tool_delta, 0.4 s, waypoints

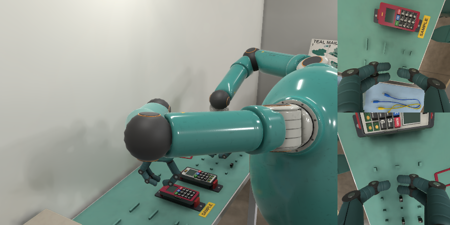R 170 704 1224, -1 100 -1, -82 -1 57, 12, tips 0 -15 130, 12 14 131, -12 14 130. L -38 614 911, 1 100 0, 92 -1 -38, 12, tips 0 15 130, 12 -14 130, -12 -14 130. Base. Camera 1555, -1 39 92, 100 2 0

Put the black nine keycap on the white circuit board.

R419517524501500494501t500500500i500500500m500499500 L500500500500500500499t500501500i500499500m500501500 B500500500
